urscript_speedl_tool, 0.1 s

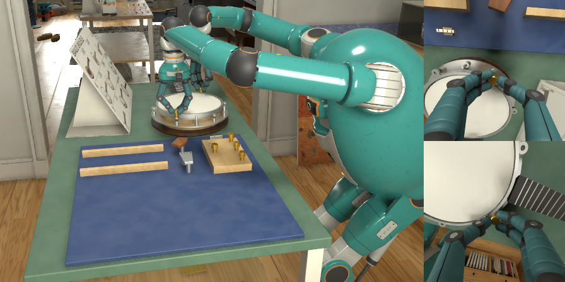R -34 480 1537, 1 100 0, -58 1 82, 6, tips 0 -13 144, 12 11 145, -12 9 145. L -108 481 1316, 1 100 0, -98 0 -21, 6, tips 0 13 144, 12 -10 145, -12 -11 146. Base. Camera 568, 0 41 91, 100 0 0

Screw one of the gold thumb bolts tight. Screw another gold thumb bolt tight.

speedl(in_tool([0.000, 0.000, 0.000, 0.02, 0.00, 2.04]), a=5) # right
rq_move(255) # right
set_thumb([0.000, 0.000, 0.000]) # right
set_index([0.000, 0.000, 0.000]) # right
set_middle([0.000, 0.000, 0.000]) # right
speedl(in_tool([-0.004, -0.001, -0.004, 0.00, 0.00, 2.04]), a=5) # left
rq_move(255) # left
set_thumb([0.000, 0.000, 0.000]) # left
set_index([0.000, 0.000, 0.000]) # left
set_middle([0.000, 0.000, 0.000]) # left
set_base([0.000, 0.000, 0.00])
